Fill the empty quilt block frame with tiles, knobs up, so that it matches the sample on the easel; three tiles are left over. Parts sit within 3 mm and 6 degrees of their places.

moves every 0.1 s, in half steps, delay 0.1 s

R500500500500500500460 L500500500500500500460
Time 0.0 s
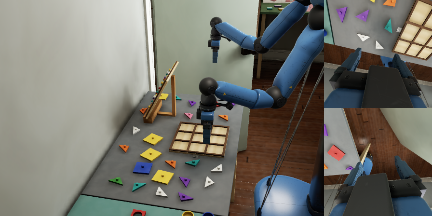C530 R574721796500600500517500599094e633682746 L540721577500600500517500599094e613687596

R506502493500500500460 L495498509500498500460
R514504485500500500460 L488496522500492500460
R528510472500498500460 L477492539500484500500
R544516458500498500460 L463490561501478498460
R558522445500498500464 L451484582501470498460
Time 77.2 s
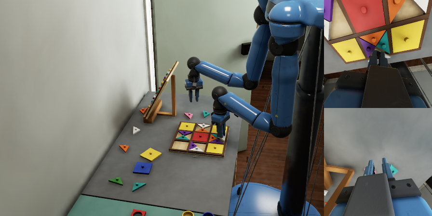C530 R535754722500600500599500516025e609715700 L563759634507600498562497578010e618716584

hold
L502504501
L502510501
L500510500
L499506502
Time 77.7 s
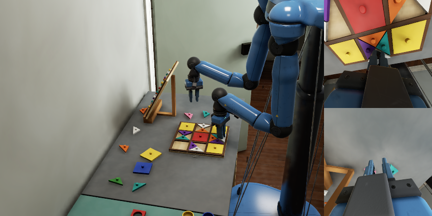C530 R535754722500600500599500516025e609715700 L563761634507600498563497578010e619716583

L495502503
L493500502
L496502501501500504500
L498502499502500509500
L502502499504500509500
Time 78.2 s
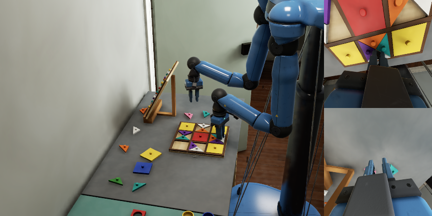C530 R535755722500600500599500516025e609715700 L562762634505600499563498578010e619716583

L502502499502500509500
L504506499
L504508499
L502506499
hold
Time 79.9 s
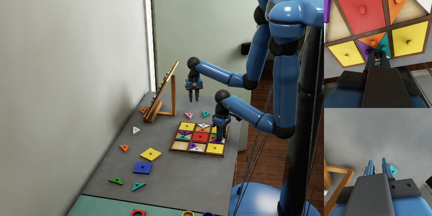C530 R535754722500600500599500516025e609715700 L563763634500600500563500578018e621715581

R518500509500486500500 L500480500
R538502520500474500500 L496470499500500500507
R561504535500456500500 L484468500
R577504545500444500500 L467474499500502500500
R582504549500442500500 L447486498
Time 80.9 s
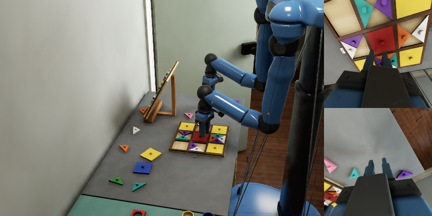C530 R560756737499600500570501572025e625716694 L539756633501600500564500577025e605716593

L385498496
L393498496499502502500
L409498499
L430498500
R502500501 L451500499499502502500
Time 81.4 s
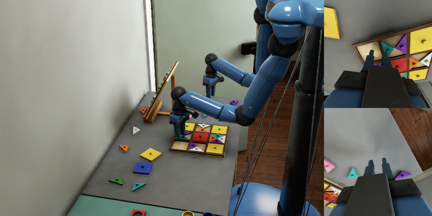C530 R560756737500600500569500572025e625716693 L509756632500600500565500576025e582710602

L471500499
L487498501
hold
hold
hold
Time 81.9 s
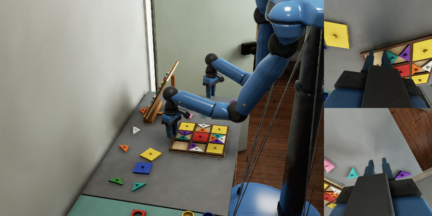C530 R561756737500600500569500572025e625716693 L502756632500600500566500575025e575707603

B502505497
B507516492
B512529485
B517540480
B521547476
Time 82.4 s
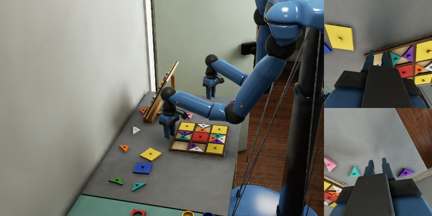C530 R560756732499600500572501569025e623716687 L497755629499600499568501573025e571707598

B524552473
B524553472
B522551472
B520546475
B517538480
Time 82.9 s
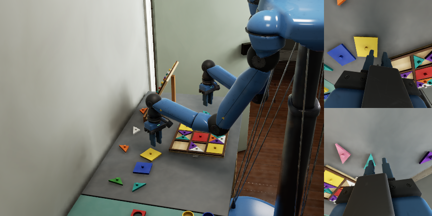C530 R553756711500600500579500562025e613716661 L481756615500600500576500565025e552707579

B512527486
B506514492
hold
hold
hold
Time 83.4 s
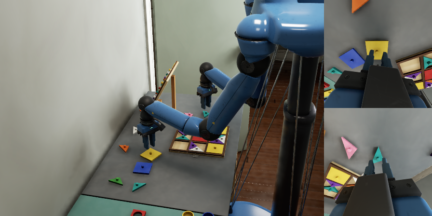C530 R551756704500600501581500559025e607716650 L474756612500600500578500563025e542707570

L501500498
hold
hold
hold
hold
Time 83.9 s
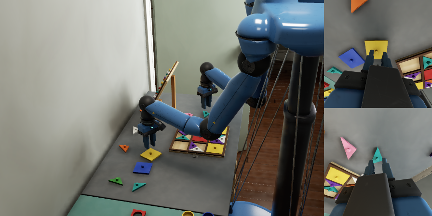C530 R551756704500600500581500559025e607716651 L475756611500600500578500563025e543707571

hold
R500510500 L501510498
R499520498 L500520494
R499524496 L500524492
R499526496 L500524494
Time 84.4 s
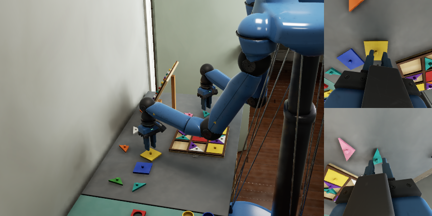C530 R551759705500600500581500559025e607716650 L475759611500600500578500563025e543707570

R501524498498500499500 L501524496
R500522500 L501520498
R499516502 L500516500
R500512500500500500475 L500512500500500500475
hold
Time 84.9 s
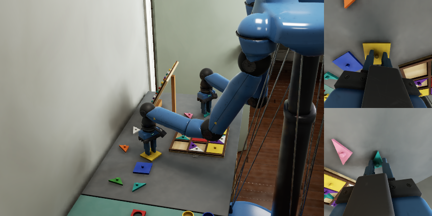C530 R551765704500600499581500559025e608716650 L475765610500600500578500563025e544708569

hold
R500500500 L500500500
hold
hold
L500498500
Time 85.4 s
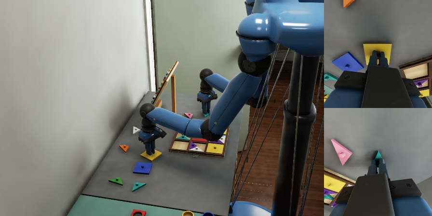C530 R551765704500600499581500559010e608716650 L475765610500600500578500563010e544708570

L500484500
L502468501
L513462506500496500500
L529464514500490500500
L550470522502482501500
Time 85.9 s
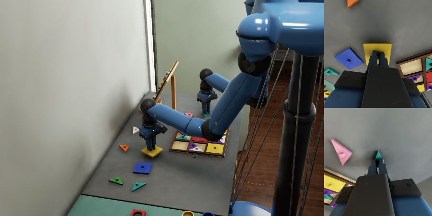C530 R551765704500600499581500559010e608716650 L477758611499600500576500565010e544708569

L568478531503476503500
L589486540503468503500
L604494544503462503500
L595500540503466503500
L578502533502472501500
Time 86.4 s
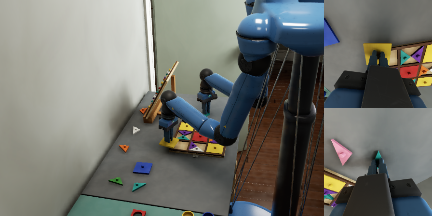C530 R551765704500600499581500559010e608716650 L500754621496600502555501583010e557713567

L555508525502480499500
L535516518504488499500
L518522509507494498500
L505520503
L500512500502500499500
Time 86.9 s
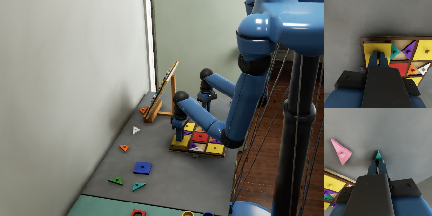C530 R551765704500600499581500559010e608716650 L511758626496600505543497590010e564714564

hold
hold
hold
L499498498
L497500495
L497506495
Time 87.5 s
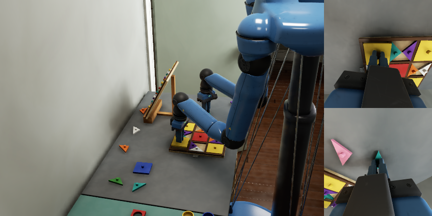C530 R551765704500600499581500559010e608716650 L511759626496600506543497590010e565714563

L499510498
L500508500
L500506500
L503504497
L506502493
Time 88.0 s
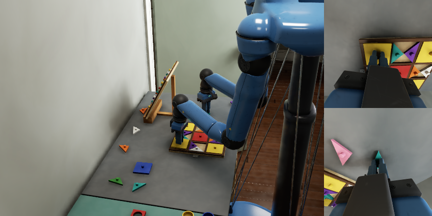C530 R551765704500600499581500559010e608716650 L510761625496600506543497590010e565714563

L503500495499500498500
L502502499493500494500
L502504499491500494500
L502506501493500496500
L502508501
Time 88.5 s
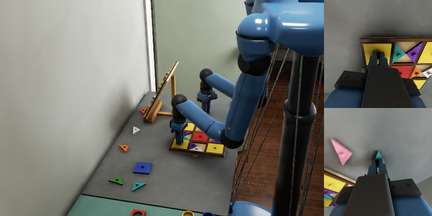C530 R551765704500600499581500559010e608716650 L511762625499600502543499590010e564714564

L501510502
L499506502498500499500
L499504502
hold
hold
R500492500 L500502500500500500515
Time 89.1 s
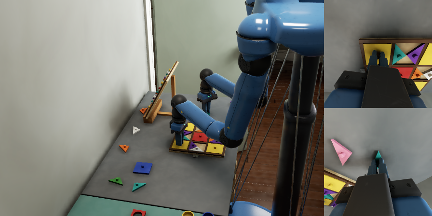C530 R551765704500600499581500559010e608716650 L511763625499600500543500590010e563714565

R500482500 L500500500500500500508
R499476498
R497476495
R495478488502502501500 L500498500
R494480482502504501500 L500494500
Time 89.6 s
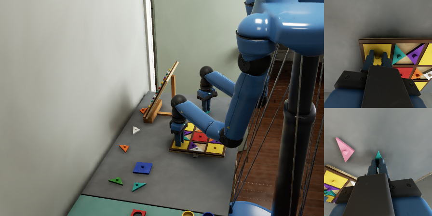C530 R551761704500600499581500559010e608716650 L511763625499600500543500590025e563714565

R493482473500506500500 L500484500
R488484466500508500500 L499474498500500500507
R486484459499508502500 L491470487
R486486451499510502500 L482472473
R481492441500512500500 L469484454
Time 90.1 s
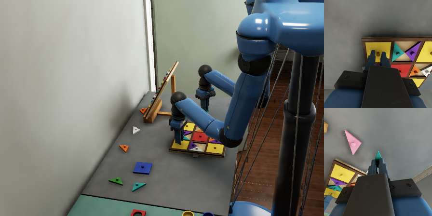C530 R548756696500600501584500554010e611716649 L510758624499600500543500590018e563714565

R477496432500514500500 L453494434
R477498430501514502500 L438500413500502500500
R477498432501514502500 L428500398
R479500439499512502500 L425500393
R483502448500510500500 L426500391498502499500
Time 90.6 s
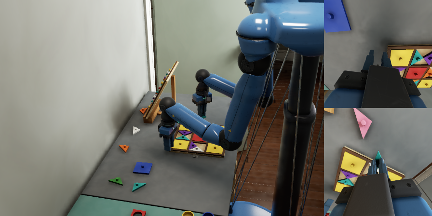C530 R542754677499600503591500542010e615715650 L496756604500600501543500590025e561714560

R487504457500510500500 L425498393
R487504463499508502500 L423498393
R489508472499506502500 L424500391
R493510480 L425500393499502502500
R495510486497502503500 L434500408
